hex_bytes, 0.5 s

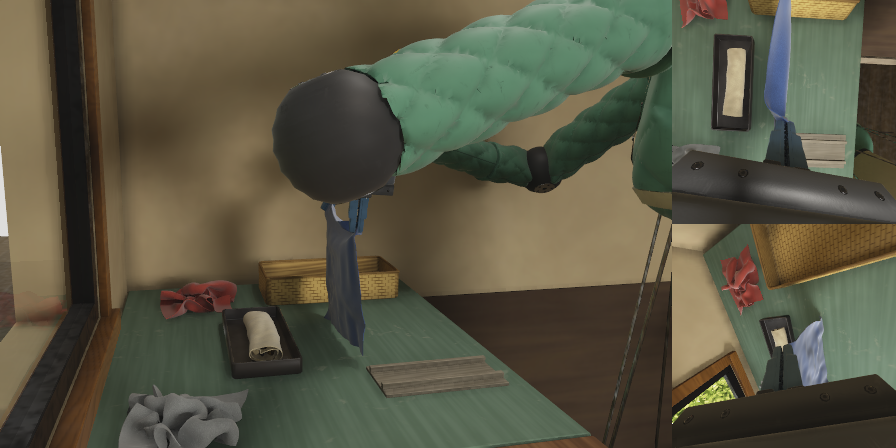R -16 216 1393, -46 88 -11, 86 48 20, 2. L 38 210 1139, -7 94 33, 100 6 6, 3. Base. Camera 467, 0 18 98, 100 -1 0

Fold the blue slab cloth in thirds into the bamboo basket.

80FB9E9318CE805803F91792AB0AAD7C470C8FAF65800800800
